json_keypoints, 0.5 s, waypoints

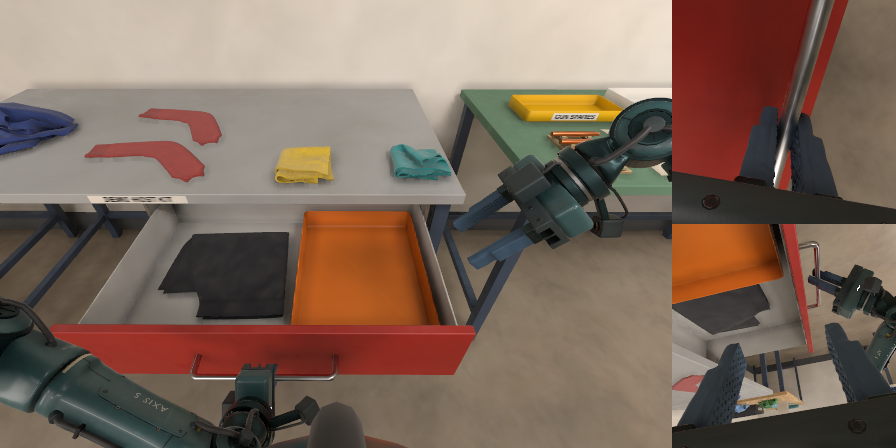R 430 -185 329, 0 67 -74, -100 0 0, 60. L 363 115 61, 76 -2 -65, -65 0 -76, 12. Base. Head 0 41. Camera 114 0 636, 75 0 -66, 0 -100 0
{"right": {"points": [429.6, -265.3, 417.5, 470.2, -184.8, 328.6, 389.8, -184.6, 328.4]}, "left": {"points": [271.9, 117.8, 138.2, 353.2, 115.1, 48.6, 373.7, 115.2, 72.8]}, "base": [0.0, 0.0, 0.000], "head": [0.002, 0.720]}

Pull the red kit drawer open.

{"right": {"points": [429.3, -264.2, 417.5, 470.0, -183.8, 328.6, 389.6, -183.5, 328.4]}, "left": {"points": [258.3, 118.9, 138.6, 342.8, 117.0, 52.9, 356.1, 117.3, 68.4]}, "base": [0.3, -0.1, 0.000]}
